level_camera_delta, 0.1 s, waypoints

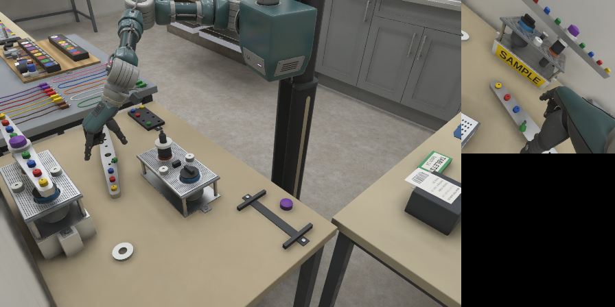R -368 584 801, 0 100 1, -76 1 -65, 70, tips 15 -11 123, 16 105 124, 6 44 79, -10 40 66, -21 39 59. Base. Camera 1458, -1 60 80, 100 1 0

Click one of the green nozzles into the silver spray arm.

R500500500500500500502t500498500i499500500m500500495r500500500l500500500 B500500500
